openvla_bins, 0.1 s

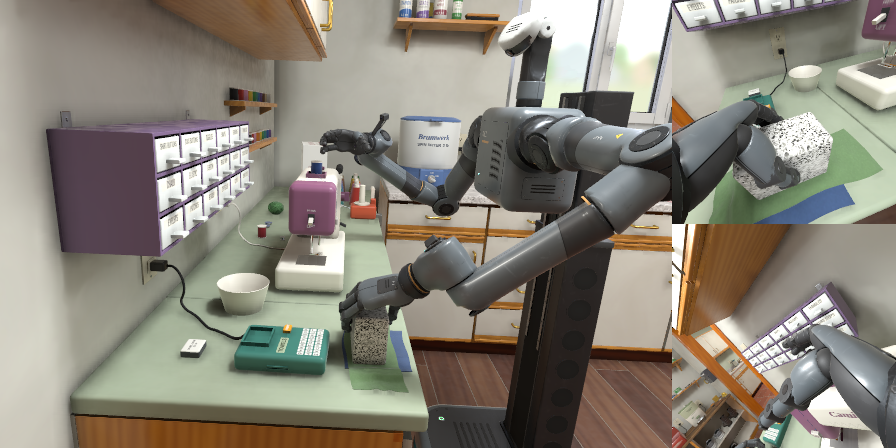R 29 -221 1209, -3 39 -92, -98 -20 -5, 96, tips 17 -13 122, 29 106 124, 6 107 125, -18 107 121. L 70 186 889, -8 74 67, 100 9 2, 63, tips 14 -10 124, 28 -90 125, 6 -90 125, -17 -92 121. Camera 477, 4 -97 -25

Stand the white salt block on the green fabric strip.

128 128 128 128 128 128 255 128 128 128 128 128 128 128 128 128 128 128 128 128 128 128 128 128 128 180 128 129 128 128 127 128 128 126 128 128 127 128
